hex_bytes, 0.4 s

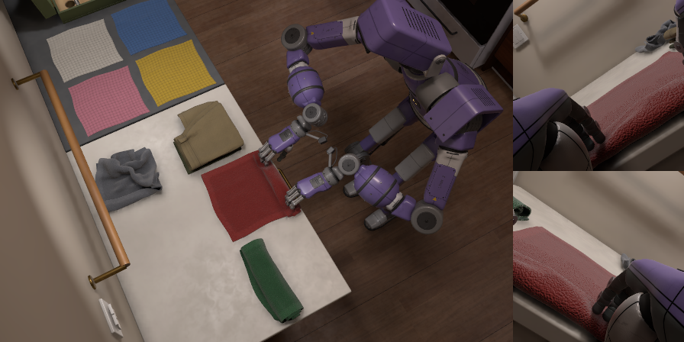R 52 1597 816, -30 93 -20, -83 -36 -43, 43, tips 15 19 124, 21 76 125, 4 77 126, -12 76 121. L 127 1600 674, -39 91 -16, 81 42 42, 43, tips 15 -18 124, 21 -76 126, 4 -76 126, -12 -76 122. Base. Camera 2415, 0 90 44, 100 0 0

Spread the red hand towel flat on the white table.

80074581946D7FB7DD94C8008008008008008008007F17FE8047F18057FD8B2812B987FF82291F8008008007FE80D7FB80180F7F3800800800800800800
